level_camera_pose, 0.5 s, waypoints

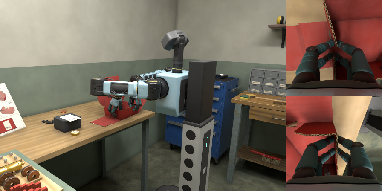R -55 462 1561, -4 99 -14, 81 -5 -58, 0, tips 18 -5 129, 19 8 130, -19 10 131, -19 -3 129. L -195 475 1469, -19 95 24, 63 -7 78, 0, tips 18 9 130, 19 -6 130, -19 -10 128, -19 5 128. Base. Camera 508, 1 22 97, 100 -2 0
R486616640496599486581495442000t500500500i500500500m500500500r500500500 L451619617481595524563493578000t500500500i500500500m500500500r500500500 B500500500

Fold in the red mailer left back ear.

R486616640495599487580496441042t500470502i500527500m500526499r500470502 L451622617476594525558494581000t500495498i500510496m500513493r500492496
